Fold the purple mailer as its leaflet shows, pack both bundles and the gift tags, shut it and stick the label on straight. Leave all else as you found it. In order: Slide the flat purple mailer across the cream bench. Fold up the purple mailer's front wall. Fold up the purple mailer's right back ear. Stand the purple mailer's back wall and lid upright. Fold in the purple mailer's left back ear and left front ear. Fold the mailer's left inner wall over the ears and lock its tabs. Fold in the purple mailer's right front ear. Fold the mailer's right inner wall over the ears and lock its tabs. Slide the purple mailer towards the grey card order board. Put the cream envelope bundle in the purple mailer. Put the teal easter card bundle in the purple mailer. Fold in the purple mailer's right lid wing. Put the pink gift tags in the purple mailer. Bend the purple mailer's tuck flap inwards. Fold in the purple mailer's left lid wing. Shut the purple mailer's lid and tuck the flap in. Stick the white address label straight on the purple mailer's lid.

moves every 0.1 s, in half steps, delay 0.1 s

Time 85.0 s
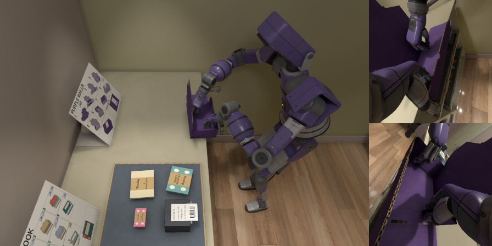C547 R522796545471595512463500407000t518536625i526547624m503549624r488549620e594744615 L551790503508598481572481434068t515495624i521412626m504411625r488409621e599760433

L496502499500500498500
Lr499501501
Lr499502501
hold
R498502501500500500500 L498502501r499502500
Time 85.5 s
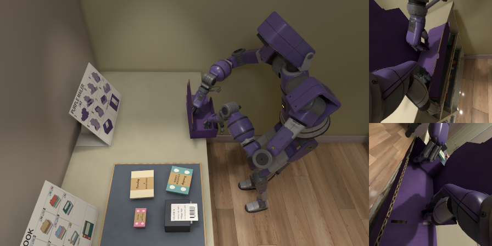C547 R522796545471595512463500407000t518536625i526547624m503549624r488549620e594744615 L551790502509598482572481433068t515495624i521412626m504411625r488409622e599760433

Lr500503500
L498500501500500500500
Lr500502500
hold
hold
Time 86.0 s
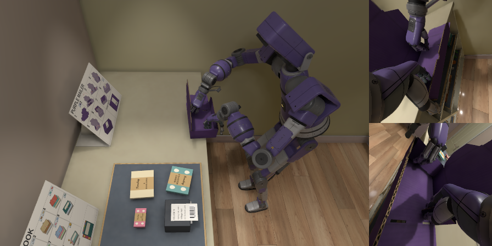C547 R522795545471595512463500407000t519537625i526548625m503549625r488550621e595744615 L551790503509598482572481433068t515495624i521412626m504411625r488410622e599760433

R498514501 L499504494502508500500
R499522504502500499500i493488493m502493495r501497499 L501504488506518501500
R501528506 L499506485508522502500
R500536508505498497500 L497506485508522502500r499503500
R502536509i493489495m500494497 L493506484509528504500
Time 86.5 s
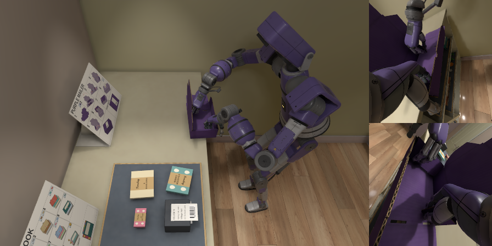C547 R522796545470595512463500407000t519536625i526548624m505549624r488549620e595744615 L551790500504599486560487421068t515495624i521412626m504411625r487410622e601758428

L488508483511534505500r499504500
R500536510503500497500 L484508482514536503500
Rt503530486i500487494 L482506481514536503500
L472506481514534503500
L460508485516530502500
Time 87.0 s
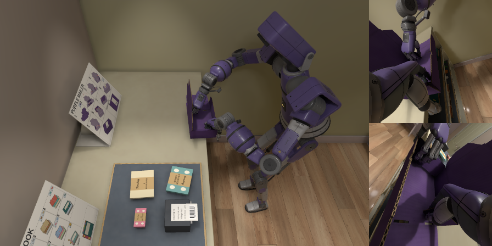C547 R523796545471595512464501407000t515537624i517549624m505550624r488550621e595744615 L547791496498600496534497406068t515495624i521412626m504411625r487411622e603755421

L456508488516526500500
L451508489516526500500
L451508489516526500500
L453508489516524500500
L467506492510516500500r500502500
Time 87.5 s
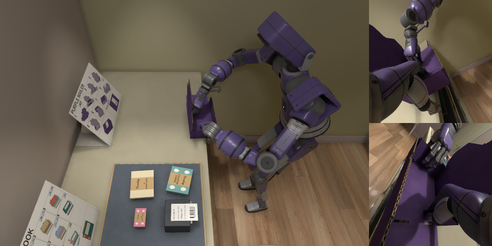C547 R523796545471595513464501407000t515537624i517549624m505550624r488550621e595744615 L537793494499599512511512401069t515495624i521411626m504411625r487412622e597753424

hold
L494502501m500501500
hold
R496502501500500500500 Lr501501500
hold
Li500501499m500502500r501500500
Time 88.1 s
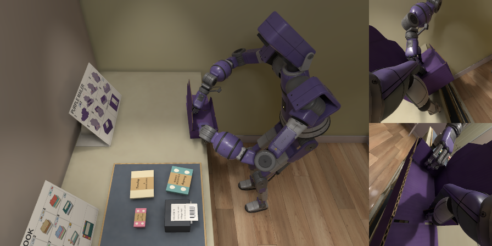C547 R523796544471595512464501407000t515538624i517550625m505550625r488550621e595744615 L535793494499599514508514401069t515495624i521411626m504411625r488412622e596753425

hold
R497506503 Li500502499
R500500500 Li500502500r499500500
Rt503528487i502484492m500491495
Li500501501
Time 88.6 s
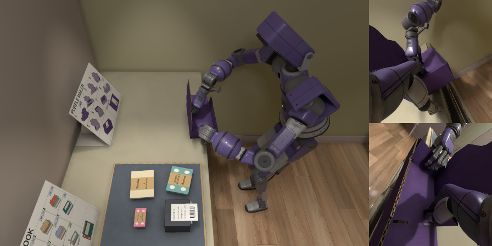C547 R523795544470595512464501407000t515538624i518551625m505550625r488550621e595744615 L535793494499599514508514401068t515495624i521412625m504411625r487411622e596752425

hold
hold
hold
R499520504500500498500t501520492i497489495m500494497r500498499 L498502501500500502500t500496500m500501500r500503500
R498534508503502497500t500506498i499497499m500498499r500499500 L495504505497500505500t500495500i500501500r500505500
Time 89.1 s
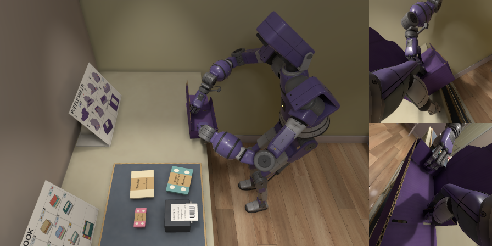C547 R523796545470595512464501407000t516538624i522550624m504550625r488550621e595744615 L535793494498599514508514401068t515494624i521411625m504411625r487412622e596752425

R498536510t499500500i501501500m500501500r500501500 L492504506496500507500t500495500i499500500m499500500
Rt500500499i501503500m500502500r500502500 L490504508497500505500t500495500i499500500m500499500r501500500
R499534512503500497500t500500499i501504500m500503500r500503500 L488506509495500505500t500496500i500499500m500499500r500499500
Rt500500499i501505501m500504500r500504500 L489504510495500505500t500496500i501500500
R499532512t501498500i502507502m500505500r500505500 L490502508496500507500t500496500
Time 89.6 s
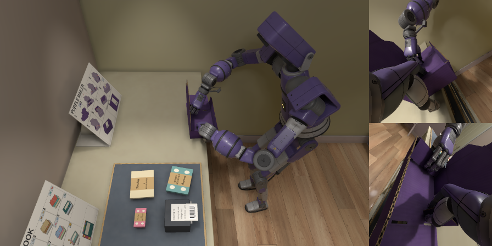C547 R522796544471595512463501407002t515534624i522550623m504552624r488552621e594744614 L533794495492599510507510401061t515487624i521410625m504410625r487413622e595753426

Rt501497500i502508502 L490502508496500507500
Ri502509503 L490504508496500507500t500497500
Rt501497501i502510504 L489504510497500505500t500497500
Rt500498501i499512504m500501500r499502501 L490504508495500505500
Rt500503500i499507503m500499500r499497501 L490504508495500505500t500497500
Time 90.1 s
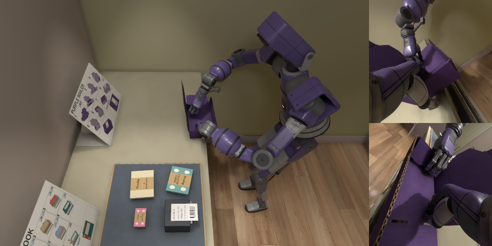C547 R522796545471595512463501407005t515534623i522551622m504556625r488556621e594744614 L531794497486599506507507400057t515483624i522410625m504410625r487413622e595753427

Rt501508498i499504502m500498499 L490504508496500507500
Rt502511497i500501501m500497499r500497500 L490504508497500505500t500498500
R498530510t502510497i500502501 L493502504497500503500t500498500
Rt502508498
Rt502506498i500502502 Lt499498500
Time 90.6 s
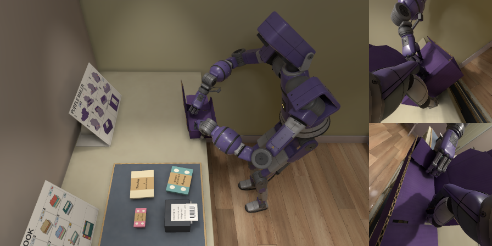C547 R523797545471595512463501407001t514537623i521552621m504554624r487554622e594744615 L530794498482598504506505400054t515479624i522411625m504410625r487413622e594753428

Rt502505499i500502502
Ri500503502r500499500 Lt500498500
Rt502504500m500501501 Lt500498500
Rt502503500i500504503 L496502501t500498500
Rt502502500i500504503 L494502501t500498500
Rt502500500i500505503m500501500 Lt500498500
Rt502499500 Lt500498500
Rt502498501i500507503 Lt500498500
Rm500501501 Lt500498500
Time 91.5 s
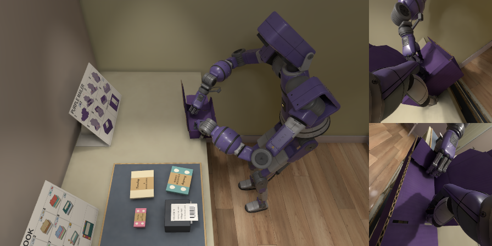C547 R523797544471595512463501407002t513537623i520551622m504556625r487553622e594744615 L529794498482598504506505400049t515474624i522411625m504410625r487413622e594753428

Lt500498500
Rt502497501 Lt500498500
Ri501508503 Lt500498500
Lt500498500
hold
Lt500498500
hold
Rt501497501 Lt500499499i499502500m500501500
Lt501488496i499509500m500505500r500502500
Lt502478492i499516500m500508500r500504500
Rt501498501i500507504 Lt502474490i500518499m500509499r500504500
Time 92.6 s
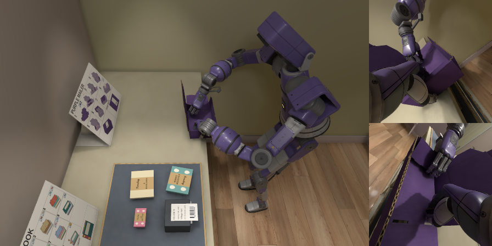C547 R523797545471595513463501407002t514537623i521551622m504556625r487553622e594744615 L529794498482598504506505400039t516468623i521415626m504414625r487415622e594753428

L497500503i500514499r500504500
Lt502475490i500512498m500507499r500504500
Lr500504500
Rt502498501 Lt502476491i500511498m500505500r500504500
L498498510502502500500t502476490m500503500r500504500
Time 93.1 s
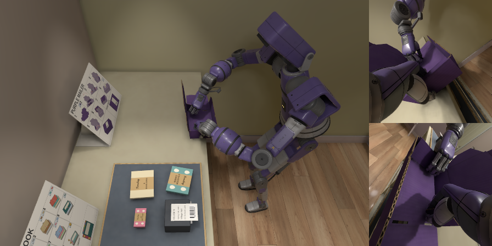C547 R523797544471595513463501407002t514536623i520550622m504556625r487553622e594744615 L529795497482598503507504400024t516463622i521424625m504423624r487421622e594753428

R497534512 L499498504507502506500r500504499
R497536512 L498500500512504511500r500504499
Rt502497501 L497500495515504514500t502476490i499512498m500504499r500504500
L496500493515504514500i499513498
L496500489513504513500t502479491i499514497m500505498r500503500
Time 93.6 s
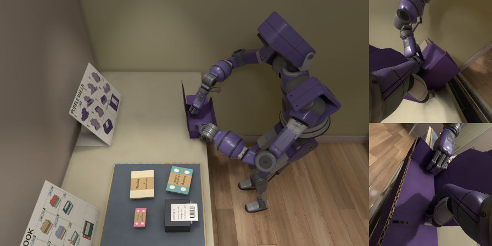C547 R523797544471595512463501407002t513536623i520550622m504556625r487553622e594744614 L529795495474596513503514401018t516457622i521423625m504424624r487425621e599755425

L496498489511502513500t501482492i499516496m500506498r501505499
Ri501509503 L494498490508502508500t501484493m500507498
L494498492503500503500i499517496m500508498r501506499
L495498495t500486494
hold
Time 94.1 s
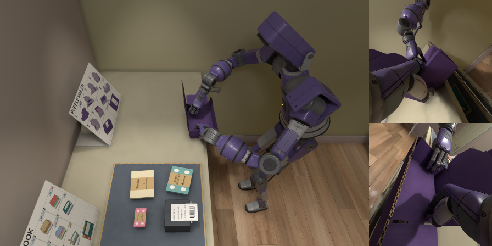C547 R523797545471595512463501407002t514536623i521551622m504556625r487553622e594744614 L529795495468593518500519402016t516454621i521423625m504423624r488425622e603756423

Rt501498501i500507504
Rt501499501 L494498490
Ri500506503 L494498488
Ri500507503 L494498488
Rt502498501 L494498488t500488495i500518497m501509498r500507498
Ri501508503
Li500519496
Rt502497501 L494498490t499492497i499515497m500506498r500505499
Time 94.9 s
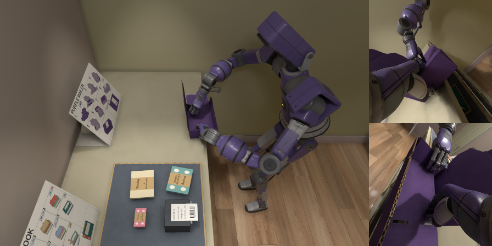C547 R523797545471595512463501407002t514537623i521552622m504556625r487553622e594744614 L529795494469593519500520402016t516454621i522423626m505423625r487425622e603756423

L495498497495498497500t498498499i499511498m500504499r500504499
L493498503489496493500t499500500i499509499m500503499r500503499
L492498506486496489500t499501500i500507499m500502499
Rt501498501 L494500507485496486500t499501500i500505499m500502499
Rt501499501i500506504 L496504507484496482500t499500500i500504499m500501500r500501500
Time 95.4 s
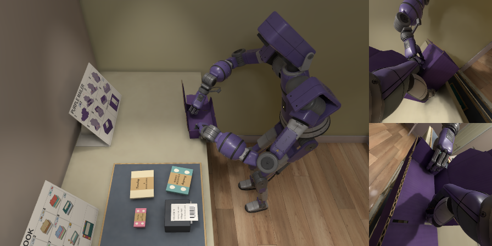C547 R523797545471595513463501407002t514537623i521551622m504556625r487553622e594744614 L529795495475596509503510401020t516458623i521423625m504424624r487426621e598754425

L496508507482496479500t499500500i500503500
Ri500506503 L498510508481496477500i500502500
L498510508481496477500t500499500
Rt502498501i501508503
L498508501495498495500i500501500m499500500
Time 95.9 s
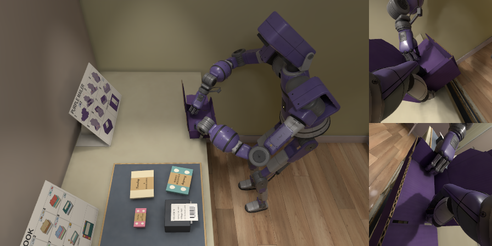C547 R523797544471595513463501407002t514536623i520551622m504556625r487553622e594744614 L529795496491599495507496400023t514462624i521424625m504424625r487426621e590750431

hold
Ri500508503 L498506501
Rt501497501 Lt502495499i500503500m500501500
Lt503485494i500508498m501504499r500501500
L498506501t505475489i500514497m501507498r500503500
Rt502496501 Lt505474487i500514497
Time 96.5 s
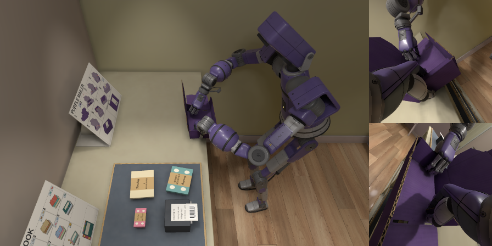C547 R523797545471595513463501407002t513537623i520551622m504556625r487553622e594744614 L530796496491599494508495400017t515459623i521426625m504426624r487427621e590751431

L499504504502502499500t504476489i499513498m500506499r500504499
Rt502497501 L499502504510502500500r500504499
Rt502499501i501507504 L498502501518502502500r500504499
Rt502502500i500505503m500499499 L498502500521502505500t505478490i500512497
Rt502503500 L499502498523502505500t505479490
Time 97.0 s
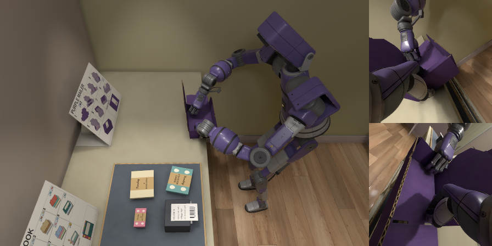C547 R523797544471595513463501407002t513536623i520550622m504556625r487553622e594744614 L530796495489599506506507400013t515455622i521428625m504427624r487428621e593752429

Rt502502500 L499502498523504505500m500505498r501504499
Rt502501500i501506503 L498502500522502503500
Lt504481491
Rt502500500i501507503 L500500502506500501500r500505499
Lt504482492
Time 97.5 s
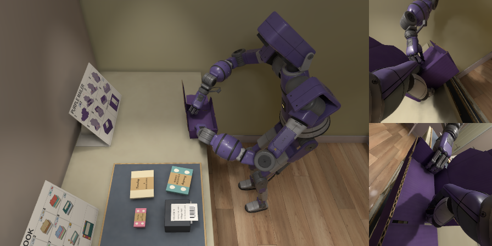C547 R523797544471595512463501407002t514536623i521551622m504555624r487553622e594744614 L530796495486598517505518402011t515454622i522428625m504428624r487428621e597755427

Ri500507503
Rt502503500i500505503
Rt502504500m500499500 L498500501504502501500
Rt502505500i500504503 L498500500508502502500
L499500498510502502500
Rt502502499i500505502 L499500496509500504500t505484492i499513496m500506498
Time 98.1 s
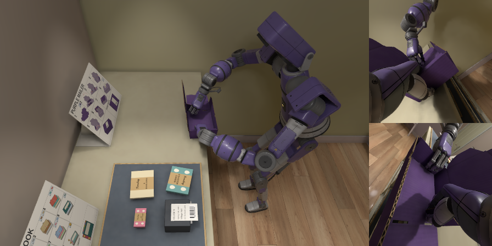C547 R523796544471595512463501407001t513536623i520550622m504554624r487553622e594744614 L530796494485596522503523403011t515453622i522428625m504427624r487428621e598755427

R497538512t502501500i500506503m500501501 L497500495509500504500t505483492i499515496m500508497
Rt502499500i501507503 L497498493509500504500
Rt502499501
Rt502498501m500501500
Ri500508503
Lt504484493r501507498
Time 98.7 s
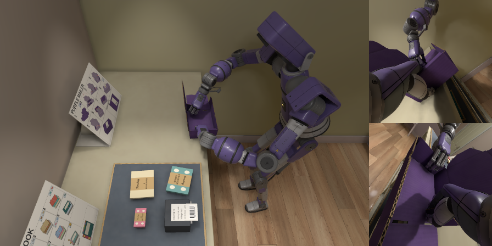C547 R523797545471595512463501407002t513536623i520551622m504556625r487553622e594744614 L530796494483595525503526403011t515454622i521428625m504428624r487428621e600756426

Rt501497501
Rt502497501
Rt502499501i501506504 L497498495502500500500t503489496i500510498m500505499r500505499
Rt502501500i500506503m500499499 L496498501495500497500t501497499i500503500m500502500r500501500
Rt502502500i500505503 L496498507489498495500t500500499i500499500m500499500r500499500
Rt502502500 L497500512484498496500t500500499i500501500m500500499r500500499
Rt502501500i501506503 L499502512482498496500m500501499r500501500
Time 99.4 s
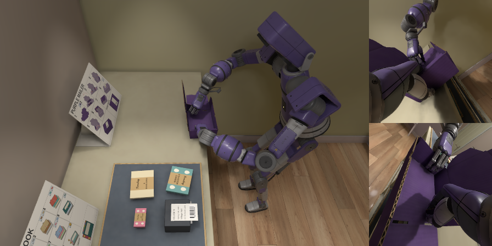C547 R523797544471595513463501407002t513536623i520550622m504555624r487553622e594744614 L530796495485597517504518402016t515457623i521426625m504426624r487426621e597755427

L499502512481498495500r500501500
L499502514481496495500t501502501m500498502r500504500
L501504515481496495500t502497499i499503499m500499501
Rt502502500i500506503 L501504515481498493500t503491496i499505499m501501500
Rt502503500 Lt503490496i500503499r500500501
